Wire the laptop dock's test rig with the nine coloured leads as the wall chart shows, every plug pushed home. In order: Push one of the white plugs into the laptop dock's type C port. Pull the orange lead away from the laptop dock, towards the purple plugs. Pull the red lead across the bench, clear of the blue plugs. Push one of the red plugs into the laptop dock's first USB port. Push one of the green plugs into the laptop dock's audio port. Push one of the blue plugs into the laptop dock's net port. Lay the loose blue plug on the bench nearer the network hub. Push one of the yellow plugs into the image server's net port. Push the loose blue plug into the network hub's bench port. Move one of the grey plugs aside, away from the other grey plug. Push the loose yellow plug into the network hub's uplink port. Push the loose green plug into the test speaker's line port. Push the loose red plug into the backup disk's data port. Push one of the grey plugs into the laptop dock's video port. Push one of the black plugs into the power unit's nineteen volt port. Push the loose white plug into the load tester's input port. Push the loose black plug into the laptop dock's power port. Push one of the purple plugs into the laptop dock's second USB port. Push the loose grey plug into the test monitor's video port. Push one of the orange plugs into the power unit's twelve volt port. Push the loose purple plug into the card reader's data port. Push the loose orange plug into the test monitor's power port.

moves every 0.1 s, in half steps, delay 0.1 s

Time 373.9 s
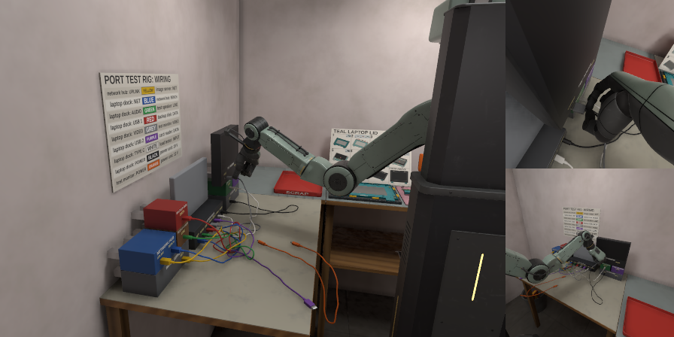C515 R485600566460591494527518594000t520547629i525564632m509554576r486552568e572576499

R487498499m499500500
R482496501t506523485m500500499
R479496502r500501499
R479496502
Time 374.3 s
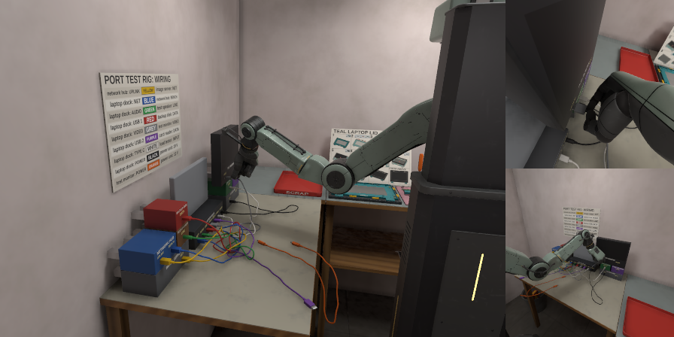C515 R484600566460591494529519594000t520547629i525564632m508554576r486551568e570575500

hold
R487496501
hold
hold
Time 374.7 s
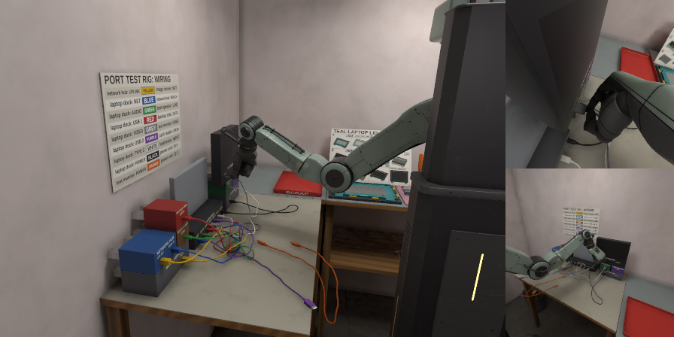C515 R483600567460591494529519594000t520547629i525564632m508554576r486552567e570574500

R493498501500500500500t506521487i505479485m500500501r500499501
R498500499t504510494i502491492m500499506r501498505
R500500500t503496499i500505497m499501509r501497509
R501500498t502491501i499510499m499499511r500500508
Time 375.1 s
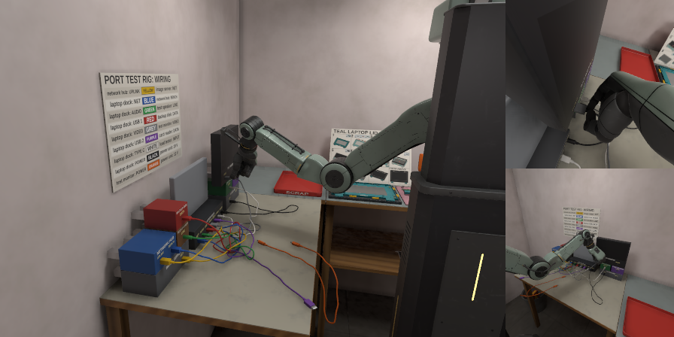C515 R483601566460591494529519594000t522546627i525567629m508553583r487549574e571575500

R503498497t502490501i499510500r500499507
R513498490t500494501m500499504
R540504469i500501500
R569512447
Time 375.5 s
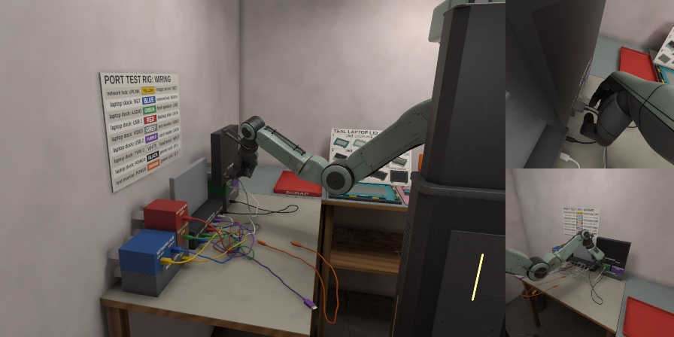C515 R487601563460591494529519594007t522538629i524575630m508552589r487549579e574578497

R584520428503500499500t500501500
R586524418504502500500
R585530411504502500500
R581534409504500500500
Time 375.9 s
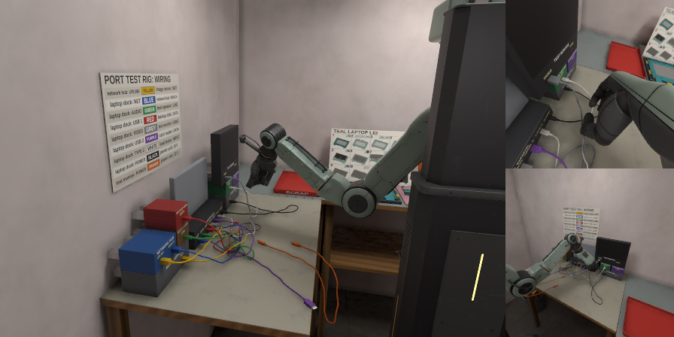C515 R506605546459591498530516594006t522539629i524574630m508552589r487549579e590594484

R580536408504502500500
R579538406503502499500
R575540404503502499500
R572540405504502500500
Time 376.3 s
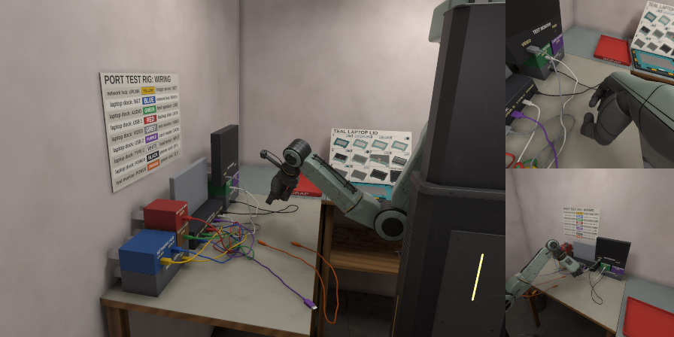C515 R525615523458591503532512594006t522539629i524574630m508552589r487549579e611603471

R572542405504502500500
R572544405504504500500
R574544406504504500500
R573544410503502499500
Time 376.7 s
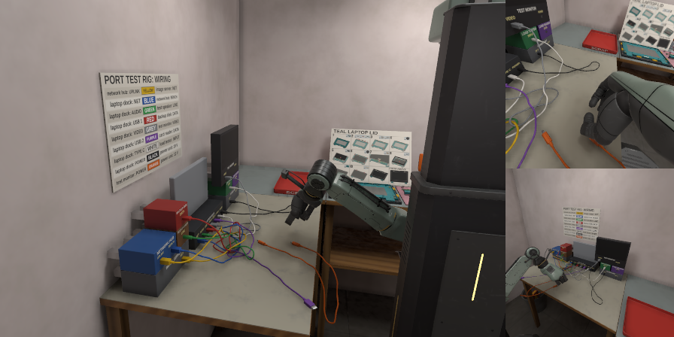C515 R540624503458590508535507594006t522539629i524574630m508552589r487549579e633606463

R557538429501502498500
R541530452
R520518474
R507508490
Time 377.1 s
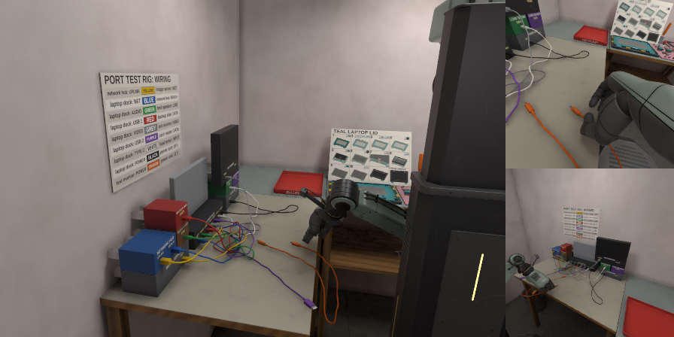C515 R548629494458590509535507593006t522539629i524574630m508552589r487549579e645606464

hold
R500502500500500500500
hold
hold
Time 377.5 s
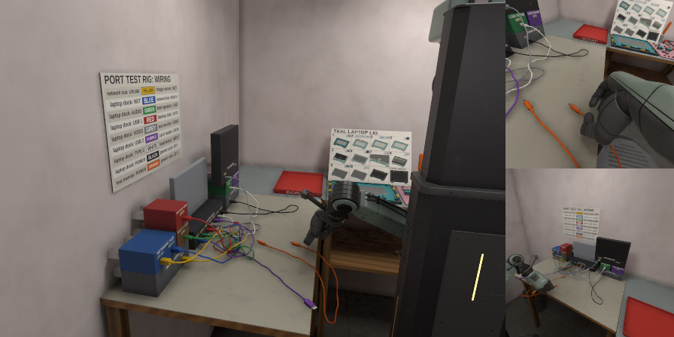C515 R548629493458590509535507593006t522539629i524574630m508552589r487549579e645606464

R495506502
R489514504500504500500
R487522505
R485524504500504500500
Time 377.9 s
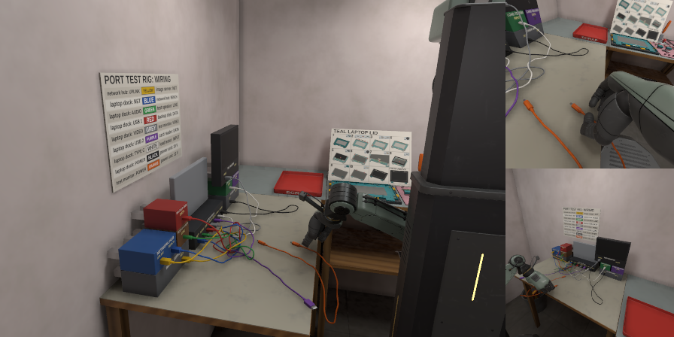C515 R546632494459591510537507593006t522539629i524574630m508552589r487549579e644606463

R487522505
R489520504
R492514503
R495506502
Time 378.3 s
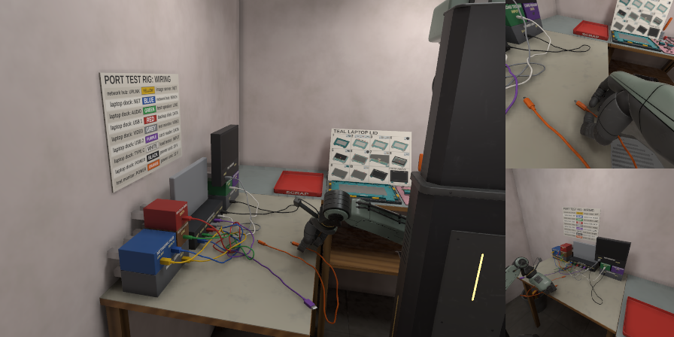C515 R543637495459591510538507592006t522539629i524574630m508552589r487549579e642606463

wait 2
R500500500t500501500i500499500
Rt500504500i500495500
hold
Rt500504500i501495500
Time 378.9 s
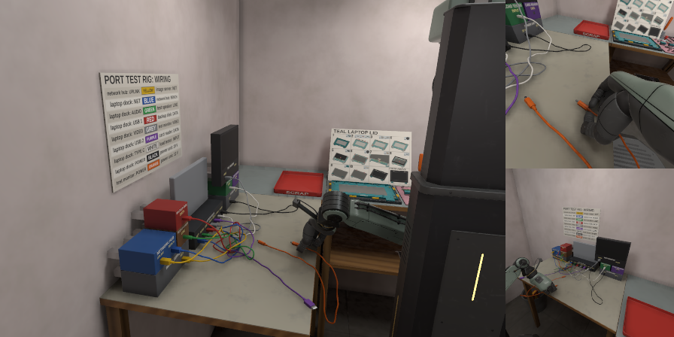C515 R543637495459591510538507592000t522542629i524570631m508552589r487549579e642606463

Rt500503500i501495500
Rt500503500i501495500
Rt500503500i500495500
Rt500504500i500495500
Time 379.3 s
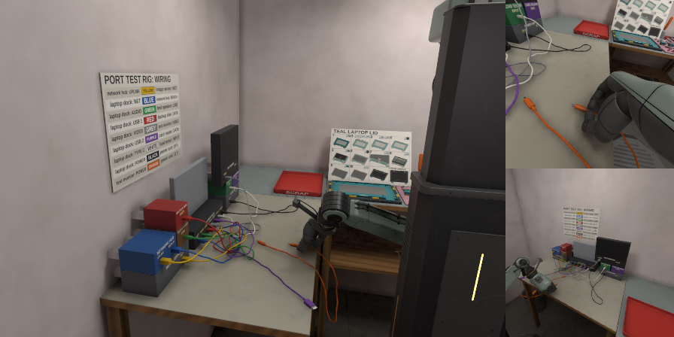C515 R543637495459591510538507592000t522545629i525565631m508552589r487549579e642606463

Rt500500499i500499499
Rt500504497i501496497m500500499r500500499
Rt501505497i501495497m500500497r500500497
Rm500500496
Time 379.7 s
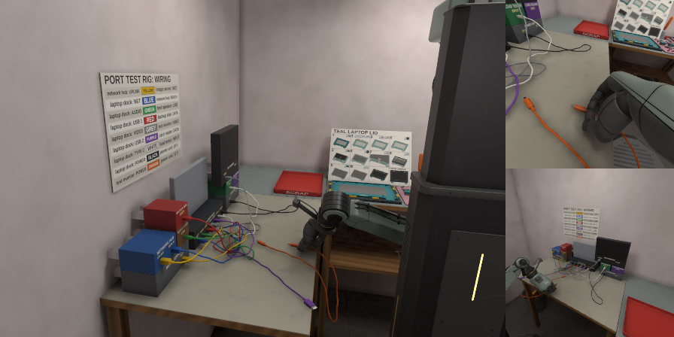C515 R543637495459591510538507592000t522545629i525564630m508552588r487549578e642606463

Rt501506498m500500496r500500496
Ri501494497m500500496r500500497
Rt500505498i501495498m500500496r500500497
R500496500m500500496r500500497
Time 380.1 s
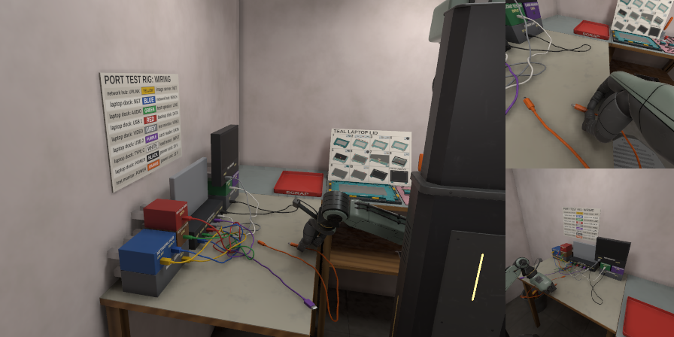C515 R543637495459591510538507592000t522546629i525564631m508552582r487549574e642606463

R500490500m500500496r500501497
R500482500m500500496r500501497
R500474500
R500472500m500501498r500501497
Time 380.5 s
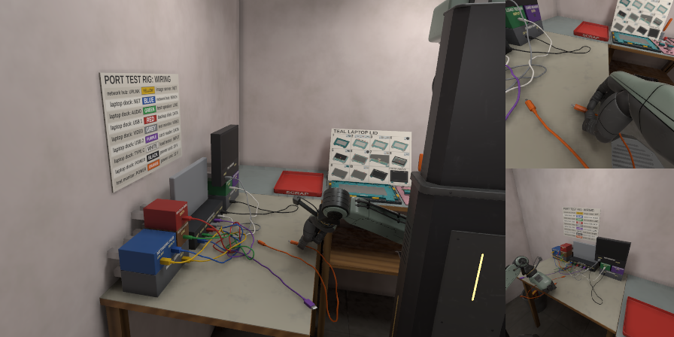C515 R543633495459590510538507592000t522546629i525564631m508552578r487550570e641606463

R500474500
R498478499
R500484500
hold
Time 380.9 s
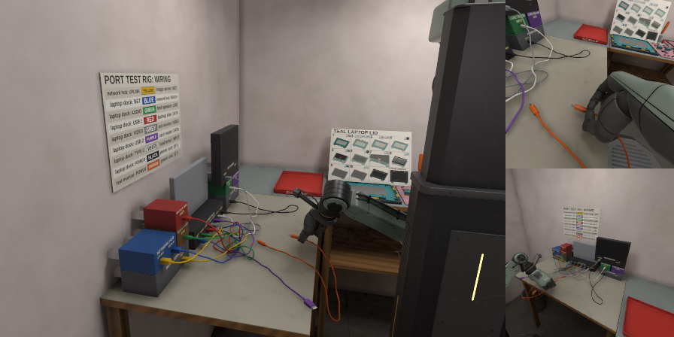C515 R543628495459591510538507592000t522546629i525564631m508553577r487551568e639606463

R500498500
hold
hold
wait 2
R498496505
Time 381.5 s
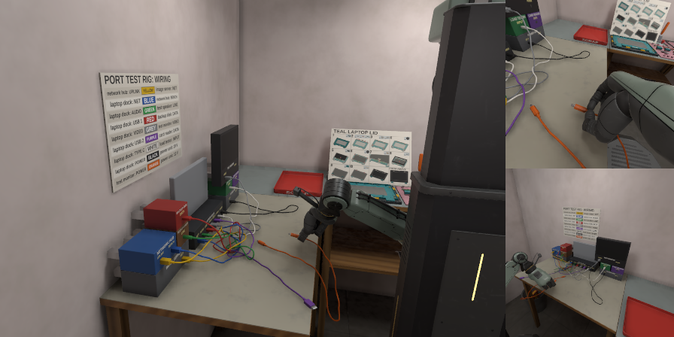C515 R543628495459591510538507592000t522546629i525564631m508553577r487551568e639606463

R495490515
R484484546
R474480578
R468480597499500497500t501506497m500501499r500501500
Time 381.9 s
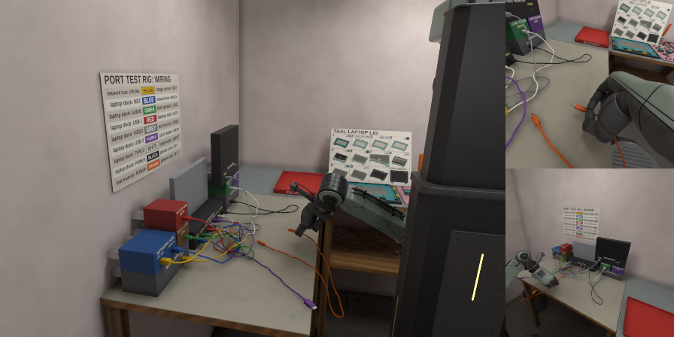C515 R540625505459591510538507592000t522546629i525564631m508553577r487551568e634606463

R466480607499498497500i501494496
R463480613501498498500t501508496i501493496
R463482613501498498500t501509496i501492495
R463484613501496498500t501510495i502491495
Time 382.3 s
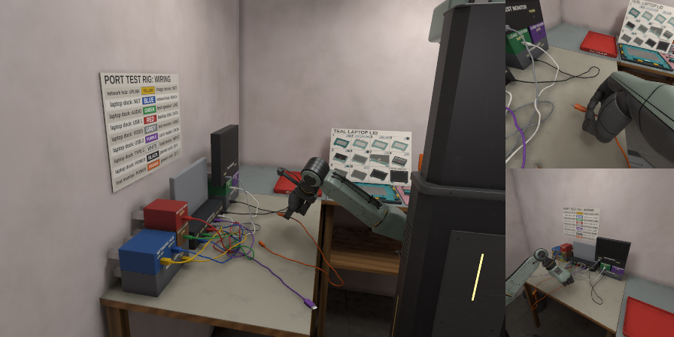C515 R531620532461592507536508593000t522546629i525564631m508554576r487551568e620605468

R463488613503496499500i502490494
R462492612503496499500t501511494
R462494612501496498500
R460498611501496498500
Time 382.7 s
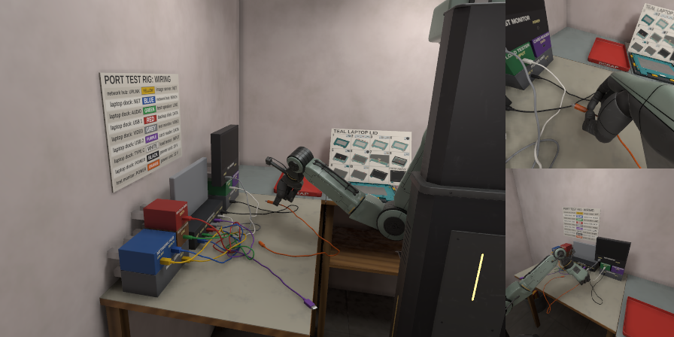C515 R524619554462592506533508594000t522546629i525564631m508554576r487551568e606601480

R458502610503496499500
R456508610503496499500
R457514608501496498500
R458518600500496500500
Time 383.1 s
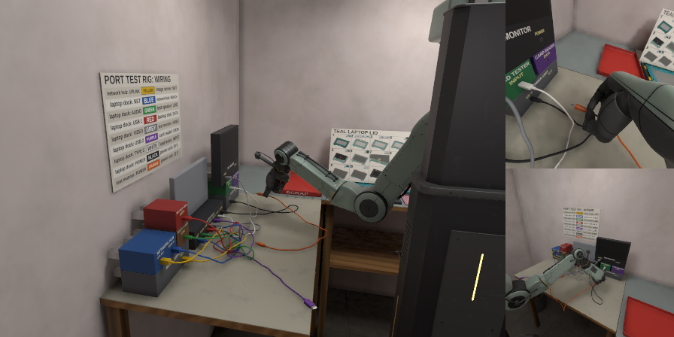C515 R513622581464593504529508595000t522546629i525564631m508554576r487551568e594592495

R458522591502496501500
R459526578502496501500
R465526565
R465528559502498501500
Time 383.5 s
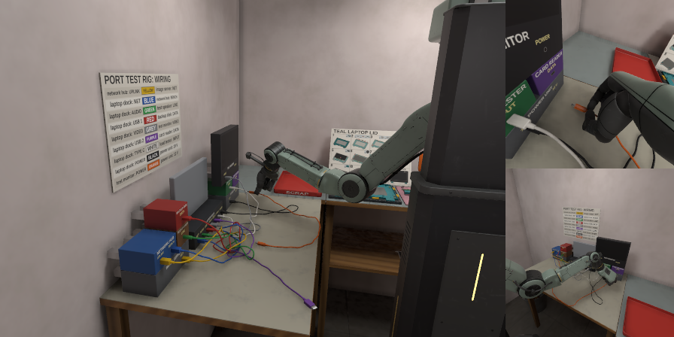C515 R506627596464593502527508596000t522546629i525564631m508554576r487551568e586582507

R465528550
R468524538
R475516522
R486508507
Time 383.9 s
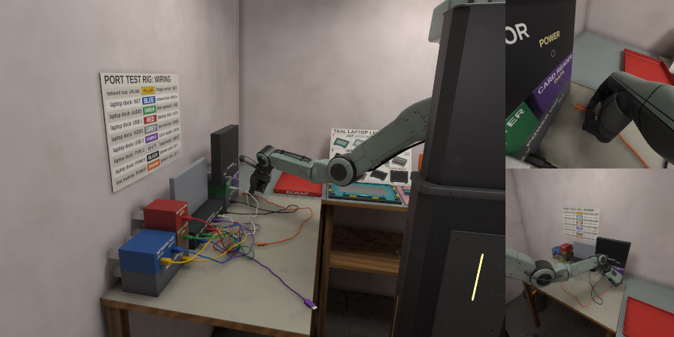C515 R499632605464593502526508596000t522546629i525564631m508554576r487551568e579572515

R494502499
Rt502509496i502491495r500500499
Rt501506497i501494497
Rt501505497i501495497
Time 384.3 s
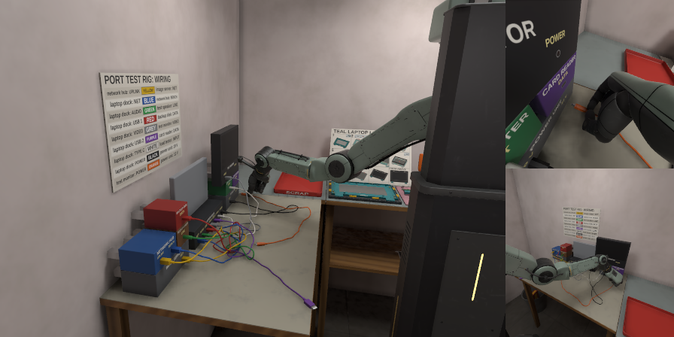C515 R498632605464593503526507596000t522546629i525564632m508554576r487551567e578572515

hold
R494498499501496498500
R488498501500492496500
R486498502499492497500
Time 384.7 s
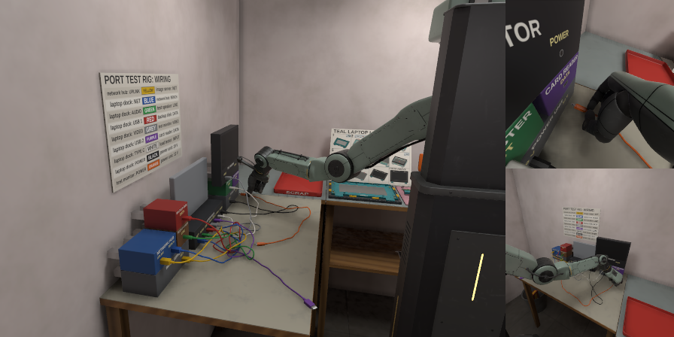C515 R497632605466594501523507597000t522546629i525564631m508554576r487551567e577570516

R485498504
R486500502501498498500
R486498502
R490500502500500500500t501506497i501494497r500500501
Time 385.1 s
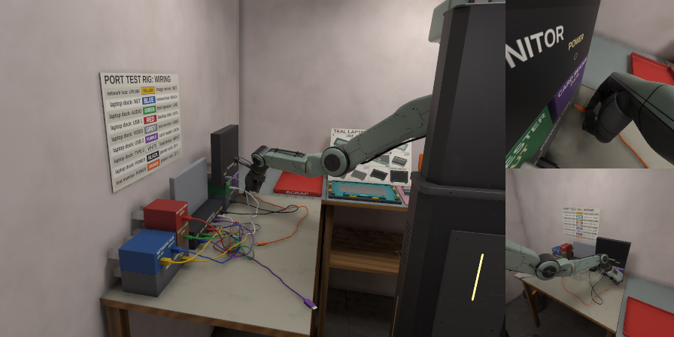C515 R494632606467594501521507598000t522546629i525564631m508554576r487551567e574566517

R493498501t501507497i501493496
Rt502508496
Rt502509496i502492495
Rt502510495i502490494
R496496500502500505500t503517491i503484490m500499501r500500501
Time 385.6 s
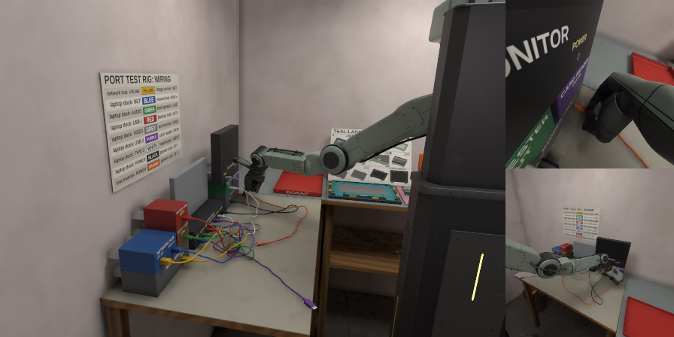C515 R494633606466594501521507597000t522546629i525564631m508554576r487551568e574565518

R496492498502502510500t504524485i505478484
R492490499i505477483
R485490500t504524484i505476482r500500499
R480490500501500503500m500501499
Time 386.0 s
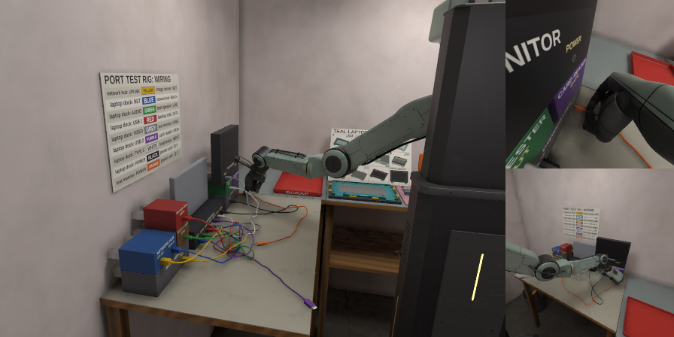C515 R494632606463593502522507597000t521547629i525565632m508553577r487551568e575567517

R478492501t505524484
R478494501
R482496501
R482494501
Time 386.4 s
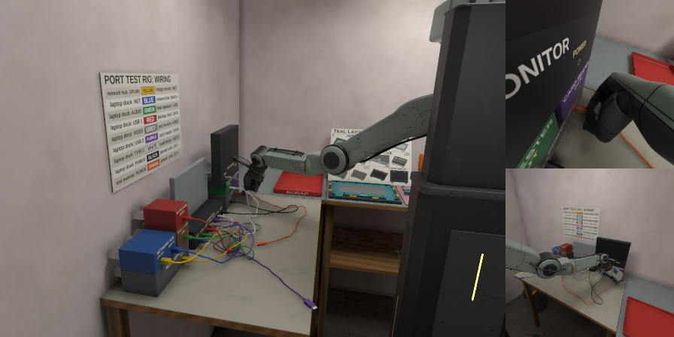C515 R492631606463593502523507597000t521547629i525565632m508554576r487551568e574565518

hold
hold
R491498500t505523485i506477483
R500500500500500500500t503515490i503486489m500500502r500499503
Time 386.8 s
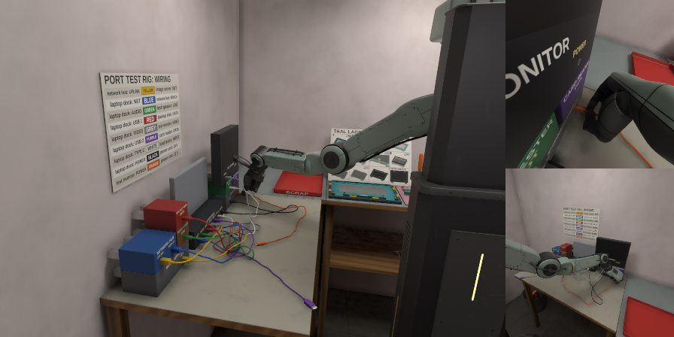C515 R492631606462593502523507597000t521547629i525565632m508554576r487551568e574566517

R500500500t502501497i501500496m500499506r500497508
R501500498t501493499i499509498m500498512r500498507
R502494496500498500500t500491500i498510499m500499510r500499507
R510490493500496500500t500492501i498509501m500500507r500500505
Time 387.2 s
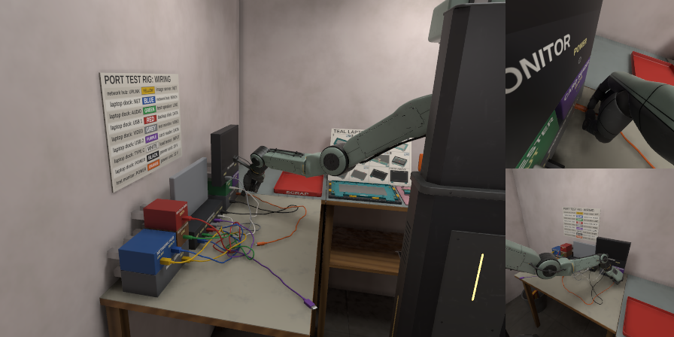C515 R492631605463593502522507597002t522542628i524572630m508552587r487549576e574567517

R520486485500490500500t500497501i499502501
R525484472500486500500i500499500
R527482464500484500500
R527480457500480500500
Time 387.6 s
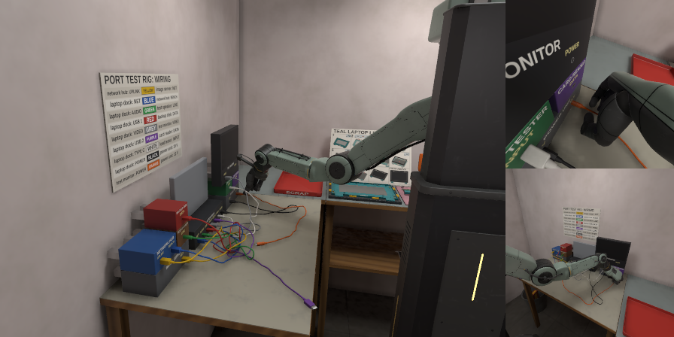C515 R497628601463593499515507599006t522538629i524574631m508553589r487549579e582577511

R527480444499474502500
R530480432499470502500
R535480421500466500500
R538480409498460499500
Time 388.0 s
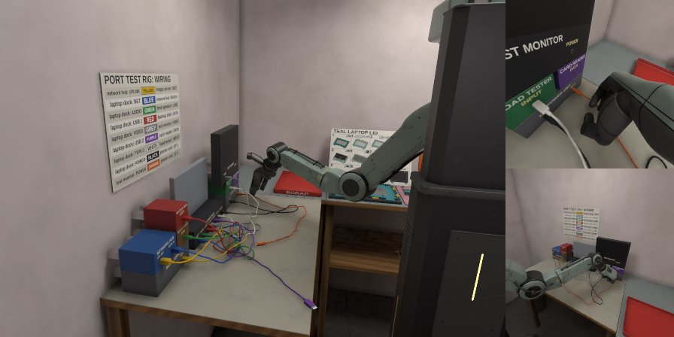C515 R503623588463593493495506600006t522539629i524574630m508553589r487549579e593589502

R535482400497456501500
R532484396497456501500
R530488393497456501500
R526490391497454501500
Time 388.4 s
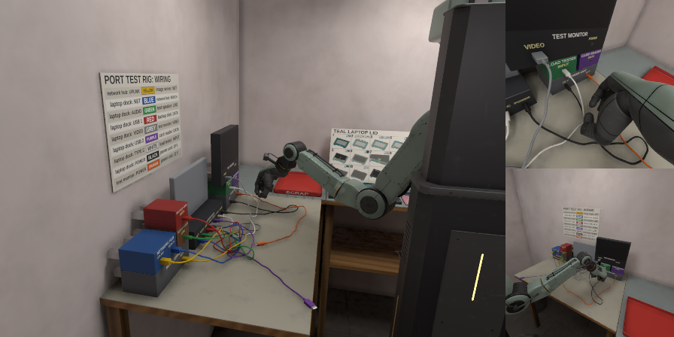C515 R511619565467593482464505593006t522539629i524574630m508553589r487549579e604597492

R524492390497454501500
R522494390496456500500
R520496389496456500500
R519498388497456501500
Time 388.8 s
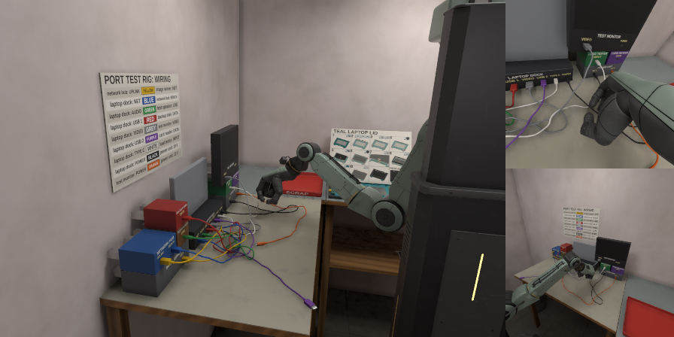C515 R517618537475592470432505573006t522539629i524574630m508553589r487549579e613602483

R517500387496456500500
R517500387496456498500
R517502387496456498500
R515504386496458500500
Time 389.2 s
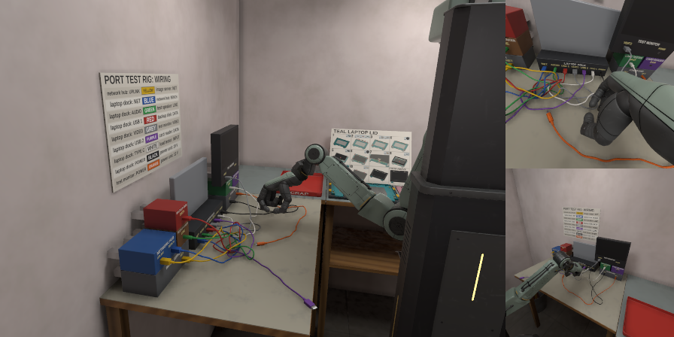C515 R521617515485592465415506552006t522539629i524574630m508553589r487549579e618604476

R513506386496458500500
R513508386496456498500
R513508386496458500500
R513510386496458500500
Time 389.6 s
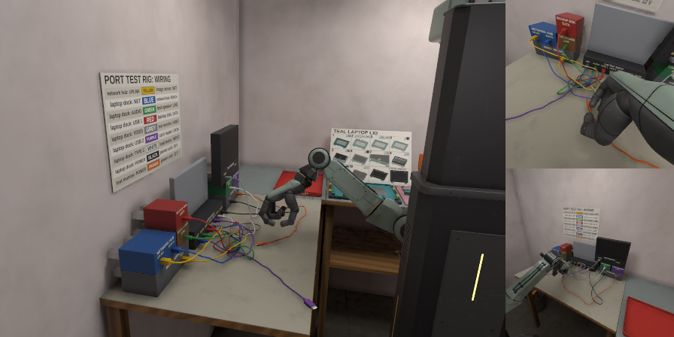C515 R524619490497592461403506522006t522539629i524574630m508553589r487549579e622605470

R513512386498458499500
R513514386496458498500
R514516384496458500500
R513518386496460500500
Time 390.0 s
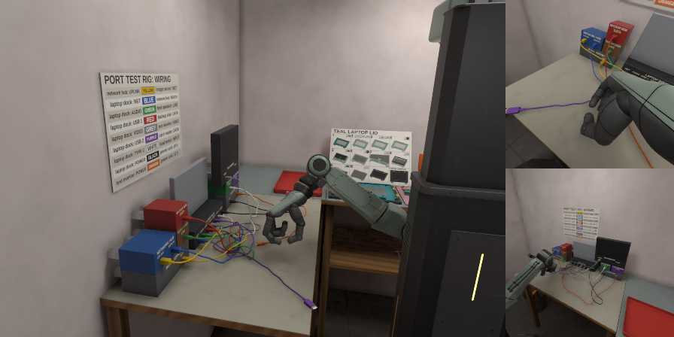C515 R528622465510591461401507490006t522539629i524574630m508553589r487549579e624606467

R515522386496460498500
R519526388496460498500
R517526407496466498500
R514524434498478499500
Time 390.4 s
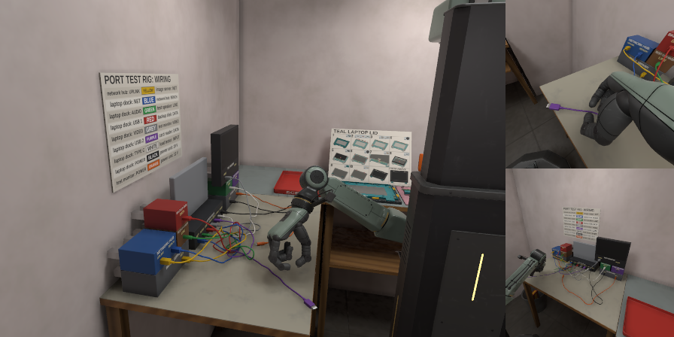C515 R532627441522591465408507461006t522539629i524574630m508553589r487549579e624606464

R508516462497488501500
R505510483
R502506496
hold
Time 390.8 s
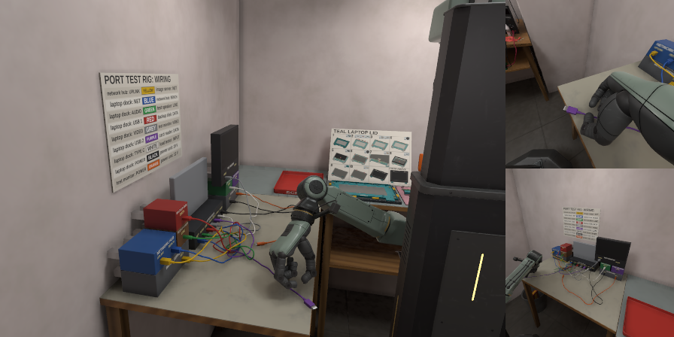C515 R534630434525591466412507454006t522539629i524574630m508553589r487549579e625606464

hold
R501500498
R502506495
R505512489500498500500
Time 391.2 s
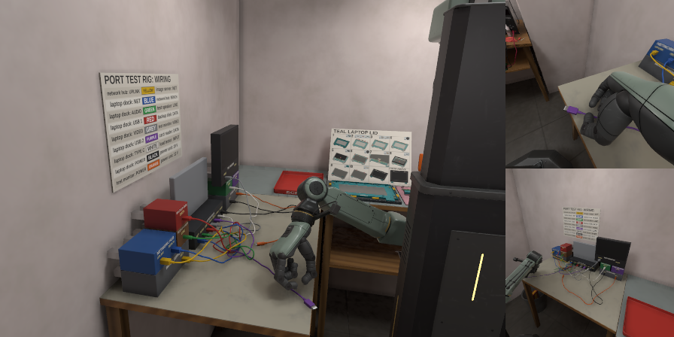C515 R534631433525590466412507454006t522539629i524574630m508553589r487549579e626606464

R506520487
R506524485
R507522488
R507516490500500500500
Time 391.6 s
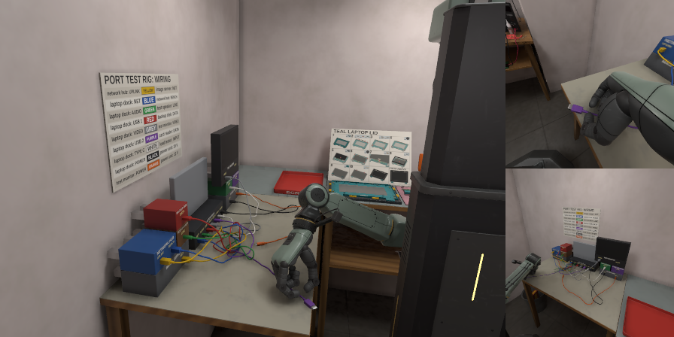C515 R535635430525590466412507453006t522539629i524574630m508553589r487549579e628606463

R505512493
R502506495
hold
hold
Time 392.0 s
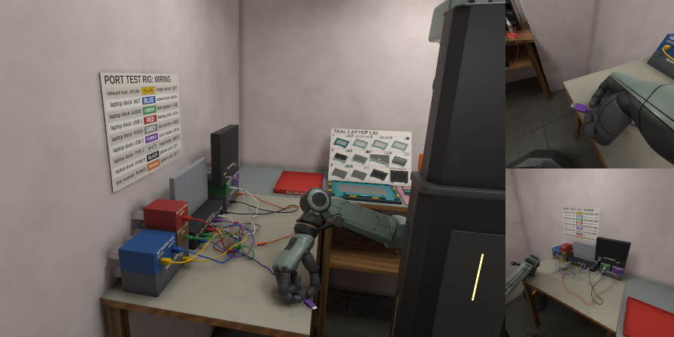C515 R536637429526590466412507453006t522539629i524574630m508553589r487549579e629606463

hold
Rt500503499i500497500
Rt500505500i501495501
R500502500i501495500
Rt500503500i501495500
Rt500503500i500495500
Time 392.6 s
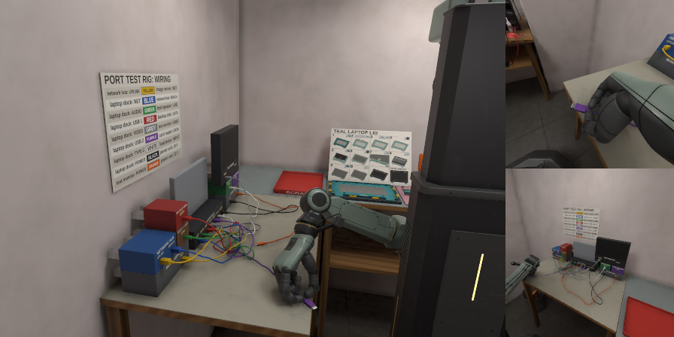C515 R536637429526590466412507453000t522543629i525568631m508553589r487549579e629606463

Rt500503500i500495500
Rt500504500i500496500
Rt500501500i500499500
Rt501503498i501496498m500500499
